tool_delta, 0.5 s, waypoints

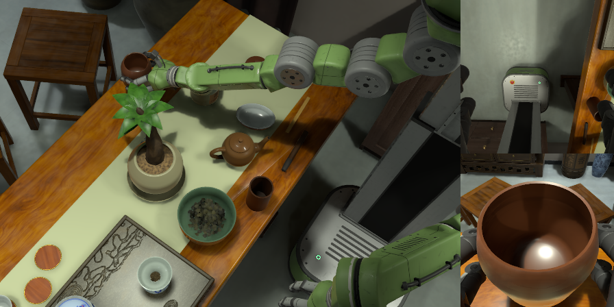R -176 1321 965, -78 49 40, 46 0 89, 74, tips 19 -45 146, 18 45 146, -18 49 146, -18 -48 146. L 255 1007 194, 0 100 0, -82 0 57, 126, tips 18 74 147, 18 -74 147, -18 -74 147, -18 74 147. Camera 1432, 7 88 47, 100 -8 0

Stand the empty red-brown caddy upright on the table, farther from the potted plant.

R464501521500500500485t500540490i500443478m500442480r500558480 L500500542500500500500
